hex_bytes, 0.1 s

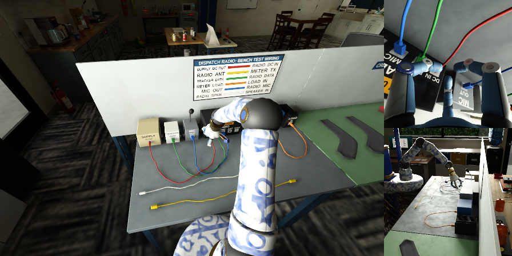R 109 666 645, -7 93 35, -96 3 -28, 25, tips 0 -21 133, 18 10 133, -18 10 133. Base. Head -10 42. Camera 721, 0 67 74, 100 0 0

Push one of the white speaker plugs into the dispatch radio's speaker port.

86A8377737FB80E7D5CE0800800800800800800800800800800800800800800
